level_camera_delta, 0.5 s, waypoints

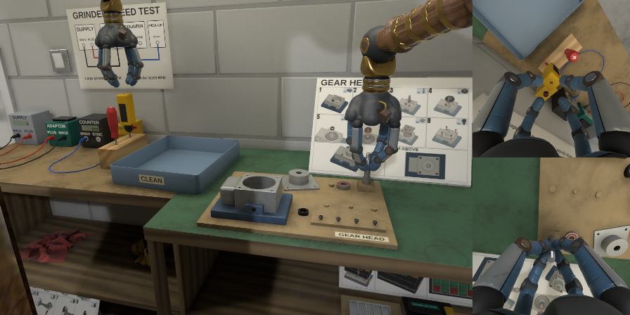R 322 307 800, 0 100 0, -58 0 82, 9, tips 0 -14 178, 15 0 179, 0 14 179, -13 0 179. L -392 120 1171, 0 100 0, -27 0 -96, 52, tips 0 36 179, 36 0 179, 0 -35 178, -35 0 179. Base. Camera 1251, -1 33 94, 100 4 0

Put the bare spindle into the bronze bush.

R499489500500500500491t500512492i479500488m500481488r519500488 L500500500500500500501i500500499m500500500r500500500 B500500500
